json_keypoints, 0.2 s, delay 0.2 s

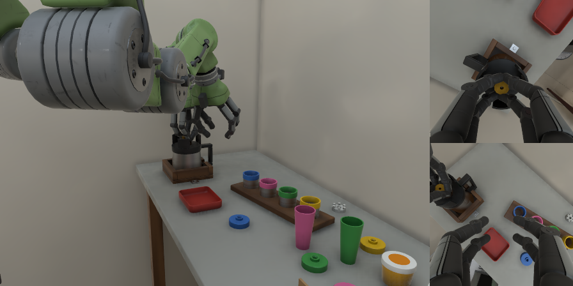R 542 20 1040, 42 7 -91, 28 -96 5, 42, tips 18 -29 147, 18 29 147, -18 29 147, -18 -29 147. L 602 202 980, -1 0 -100, -100 -4 1, 0, tips 18 7 147, 18 -2 145, -18 -9 148, -18 0 145. Base. Camera -177 -555 1258, 74 61 -27, 63 -77 0
{"right": {"points": [491.7, 11.0, 1148.8, 533.0, 49.5, 1038.5, 550.3, -9.8, 1041.6], "thumb": [18.4, -29.1, 146.8], "index": [18.4, 28.8, 146.7], "middle": [-18.4, 28.8, 146.7], "ring": [-18.4, -28.8, 146.7]}, "left": {"points": [602.9, 203.0, 1099.7, 591.9, 202.1, 979.7, 611.9, 202.9, 979.6], "thumb": [18.1, 7.4, 147.2], "index": [18.4, -2.4, 145.1], "middle": [-18.4, -9.0, 148.0], "ring": [-18.4, 0.4, 144.5]}, "base": [0.0, 0.0, 0.000]}

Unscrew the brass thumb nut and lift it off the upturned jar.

{"right": {"points": [492.6, 11.0, 1148.3, 533.8, 49.4, 1037.9, 551.0, -9.7, 1041.0], "thumb": [18.4, -28.9, 147.3], "index": [18.4, 29.3, 146.8], "middle": [-18.4, 29.3, 146.8], "ring": [-18.4, -29.3, 146.8]}, "left": {"points": [603.4, 202.9, 1099.3, 597.0, 194.4, 979.3, 608.7, 210.7, 979.3], "thumb": [18.2, -12.1, 137.0], "index": [18.4, 18.2, 133.0], "middle": [-18.4, 19.9, 132.3], "ring": [-18.4, -18.6, 132.9]}, "base": [-0.1, 0.0, 0.000]}
